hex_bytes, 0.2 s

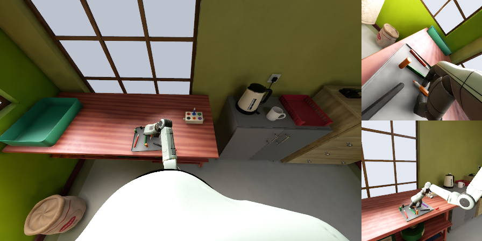R -230 846 504, -4 97 22, -99 -6 11, 11, tips 22 35 128, 23 78 131, 8 53 89, -14 48 80. Camera 1650, 0 79 62, 100 0 0

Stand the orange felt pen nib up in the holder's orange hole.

806807813800800800E8F800800800800800800800800800800800800
